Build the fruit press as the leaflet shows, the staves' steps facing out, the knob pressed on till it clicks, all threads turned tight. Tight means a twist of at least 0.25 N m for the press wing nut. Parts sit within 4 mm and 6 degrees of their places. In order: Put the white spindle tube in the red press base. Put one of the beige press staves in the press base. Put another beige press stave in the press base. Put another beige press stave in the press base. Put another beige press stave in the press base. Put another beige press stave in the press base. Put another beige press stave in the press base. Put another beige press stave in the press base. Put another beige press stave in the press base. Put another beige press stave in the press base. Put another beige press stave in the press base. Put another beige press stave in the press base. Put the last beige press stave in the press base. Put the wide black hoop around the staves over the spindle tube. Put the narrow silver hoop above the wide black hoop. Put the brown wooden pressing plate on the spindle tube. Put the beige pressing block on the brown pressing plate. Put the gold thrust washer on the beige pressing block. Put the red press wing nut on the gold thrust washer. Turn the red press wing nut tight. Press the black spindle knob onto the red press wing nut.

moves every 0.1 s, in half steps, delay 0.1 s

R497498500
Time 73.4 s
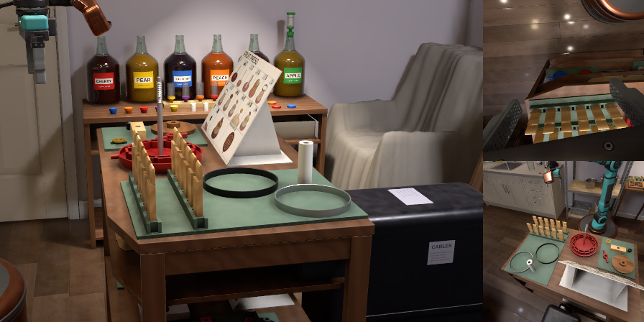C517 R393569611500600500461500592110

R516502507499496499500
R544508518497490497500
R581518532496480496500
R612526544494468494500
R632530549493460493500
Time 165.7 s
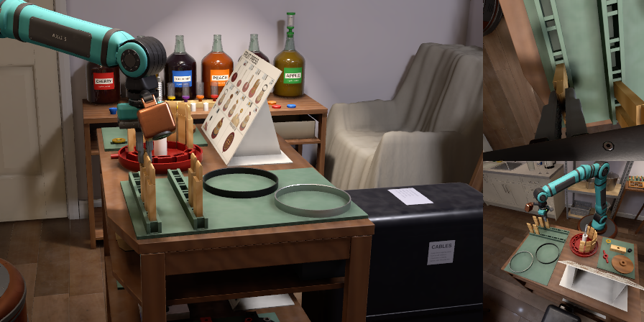C517 R447618623500600500596500526007

R499500501
R499482501
R499460501500498500500
R496430504500494500500
R496416510499488499500
R496426527500480497500
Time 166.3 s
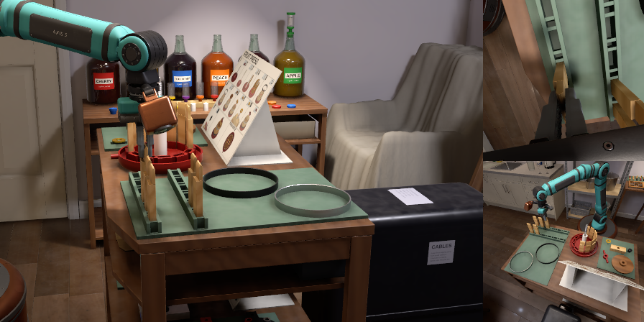C517 R447612623500600500596501528007

R497448548500468497500
R499470581500446497500
R503482610501426496500
R507486632503406494500
R513488637504394496500
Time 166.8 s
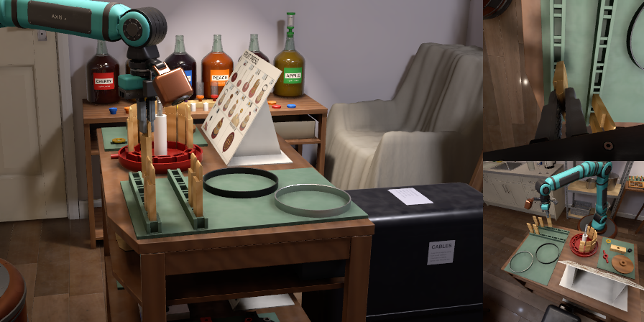C517 R447603638502600500580499561007

R517490636504386496500
R521490632506382494500
R526490627507382496500
R528490624508382497500
R533490623508382500500
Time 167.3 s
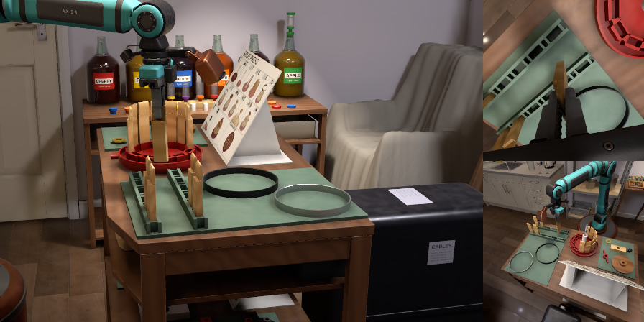C517 R452601666503600505507495600007

R534490624508382500500
R535490629508384500500
R538490631508386500500
R540492630508394503500
R540496622506406503500
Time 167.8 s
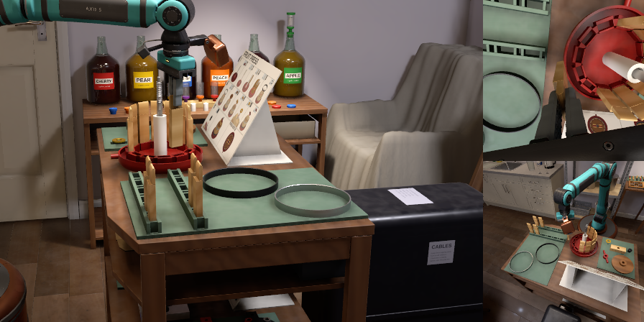C517 R460600693496600509428491569007

R533512598506428503500
R521530569503448503500
R510542538503468503500
R503544517
R499530507
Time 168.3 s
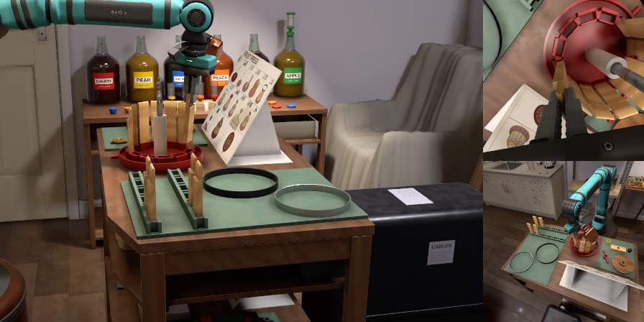C517 R466605710490599508406487531007

R497514503500498500500
hold
hold
hold
R499500501
R497504503500500497500
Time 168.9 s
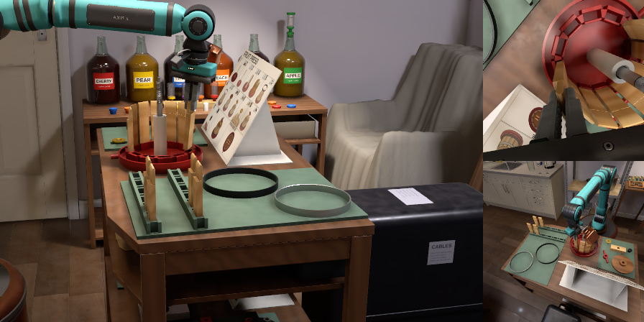C517 R466608710489599509405487529007

R499508504
R497508503
R499506501
R499502499
R500500497
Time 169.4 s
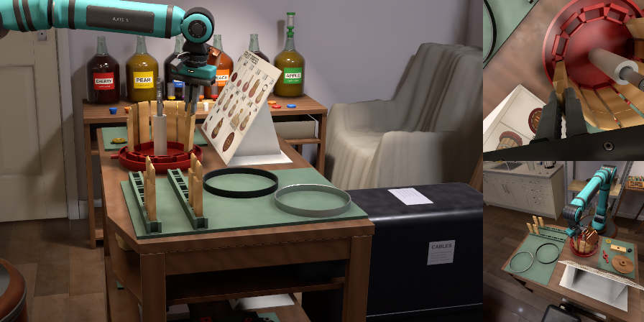C517 R466610710490599509405488529007

R500498494
R500500497499500499500
R497502500497500497500
R493504504496498493500
R492506506494498492500
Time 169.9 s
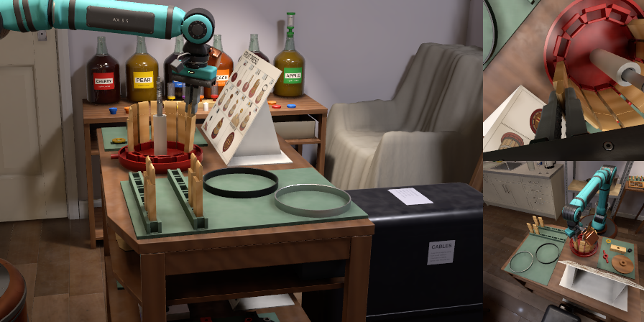C517 R466610710491599508405489529007

R490504507494500492500
R490504507494500492500
R492504508494500492500
R490506507493500493500
R492506508494500494500
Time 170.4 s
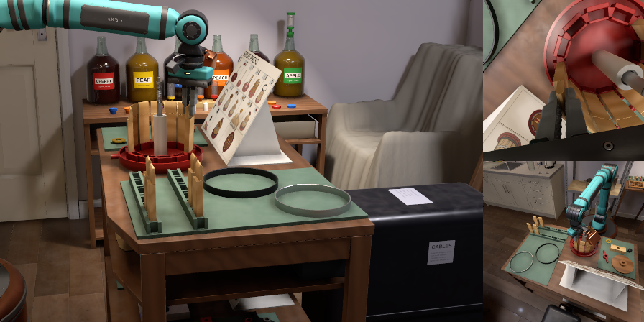C517 R465612711496600504404495529007

R493506507496500493500
R492508506496500493500
R493508504
R494510503
R497508503
